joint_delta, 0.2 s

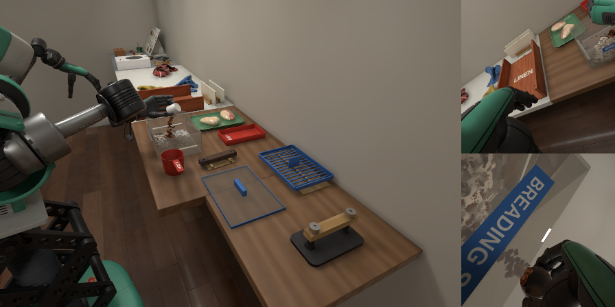R joints 109 -7 -119 87 -164 98 -151, 584 56 162, 68 -73 4, 73 68 3, 39, tips 15 16 124, 21 70 125, 3 70 125, -12 63 122, -28 90 109. L joints -12 62 59 135 79 -101 20, 345 392 202, 0 0 -100, -100 0 0, 96, tips 15 12 123, 21 -106 124, 4 -106 125, -13 -107 122, -28 -104 102. Torso joints 241. Base. Camera 132 -839 560, 55 64 -53, 76 -65 0

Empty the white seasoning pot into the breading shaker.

R523478444510499482460485t501514498i500492498m500495498r500500500l500500500 L499499499501499501500500 T501 B500500500
